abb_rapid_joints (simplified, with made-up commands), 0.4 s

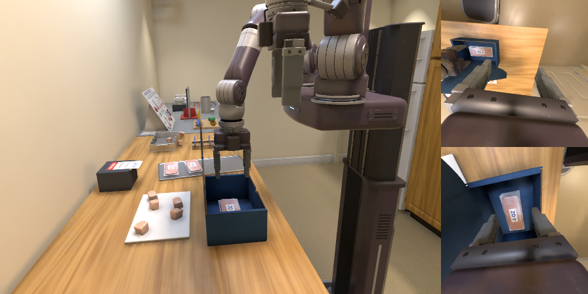R joints -54 46 32 64 0 37 -43, 341 200 123, 1 2 -100, -99 -12 -1, 72. L joints 53 5 5 118 0 51 -53, 246 440 367, 0 0 -100, 0 100 0, 94. Torso joints 863. Base. Camera 341 926 423, 4 -96 -29, -100 -3 -4
T_ROB_R: MoveAbsJ [-54.0,45.8,31.7,63.8,0.2,37.4,-42.9], v10, fine, tool0;
T_ROB_R: g_MoveTo 71.6;
T_ROB_L: MoveAbsJ [53.1,5.1,5.4,118.3,-0.1,51.2,-53.1], v10, fine, tool0;
T_ROB_L: g_MoveTo 94.0;
Set_torso [862.8];
Set_base [0.0,0.0,0.0];

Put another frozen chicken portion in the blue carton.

T_ROB_R: MoveAbsJ [-43.9,30.2,42.2,81.9,0.2,25.1,-53.0], v300, fine, tool0;
T_ROB_L: MoveAbsJ [53.2,5.1,5.4,118.2,-0.1,51.2,-53.1], v10, fine, tool0;
